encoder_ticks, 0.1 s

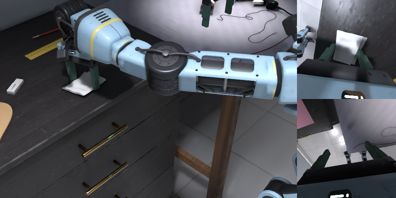R joints 133 3 -76 83 -85 105 -99, 497 44 159, 0 0 -100, 0 -100 0, 110. L joints 120 39 -68 42 75 -105 -77, 648 458 48, -11 -2 -99, 97 21 -12, 69. Torso joints 251. Camera -150 1082 780, 52 -59 -62, -74 -68 2
3566,2088,1183,2991,1085,3244,922,110,3418,2491,1270,2526,2901,856,1176,69,251

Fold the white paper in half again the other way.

3566,2087,1183,2989,1085,3244,921,110,3400,2517,1278,2583,2900,881,1201,66,251
